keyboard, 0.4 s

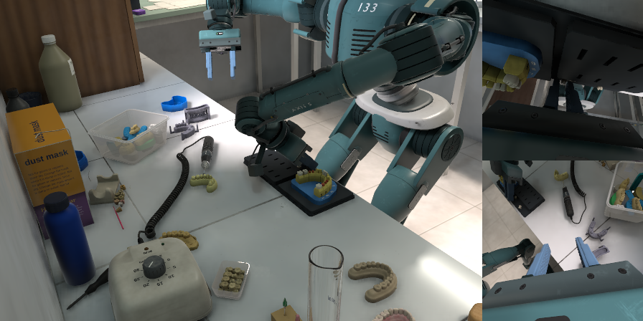R -76 373 1132, -1 77 -63, -100 0 1, 50. L 122 494 845, 59 73 34, -49 0 87, 13. Base. Camera 515, -3 49 87, 100 6 0

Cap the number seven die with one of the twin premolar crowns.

L> f1 x7
